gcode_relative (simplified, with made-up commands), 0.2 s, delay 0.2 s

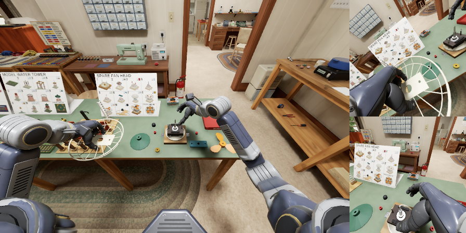R 544 -33 175, 1 57 -82, 100 0 1, 80, tips 15 0 125, 24 94 126, 6 94 126, -10 40 66, -21 39 60. L 382 309 195, 0 -6 -100, -100 0 0, 33, tips 15 -14 124, 16 -79 125, 6 -45 63, -10 -42 56, -22 -42 51. Base. Head 0 45. Camera 106 -8 609, 71 1 -70, 0 -100 -1

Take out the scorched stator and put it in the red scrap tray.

T1 G91 G1 X0.5 Y2.9 Z-8.6 A0.0 B0.0 C0.0 S85.4
T1 M100 (thumb) -0.1 -3.3 0.1
T1 M100 (index) 0.0 2.8 0.0
T1 M100 (middle) 0.0 3.7 0.1
T2 G91 G1 X0.0 Y0.0 Z0.0 A0.0 B0.0 C0.0 S17.9
